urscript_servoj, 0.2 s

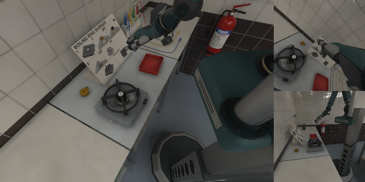R joints -57 16 143 -20 0, 274 355 346, 3 4 -100, 55 84 5, 0, tips 64 96 80, 23 81 105, 5 84 111. Torso joints 918. Base. Camera -167 387 705, 58 0 -81, -4 -100 -3
servoj([-0.9922, 0.2817, 2.5010, -0.3404, 0.0002])
rq_move(255)
set_thumb([0.064, 0.096, 0.080])
set_index([0.023, 0.081, 0.105])
set_middle([0.005, 0.084, 0.111])
set_torso([0.918])
set_base([0.000, 0.000, 0.0000])

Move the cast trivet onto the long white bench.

servoj([-0.9921, 0.2880, 2.5002, -0.3461, 0.0002])
set_thumb([0.065, 0.096, 0.079])
set_torso([0.892])
set_base([0.000, 0.000, 0.0002])
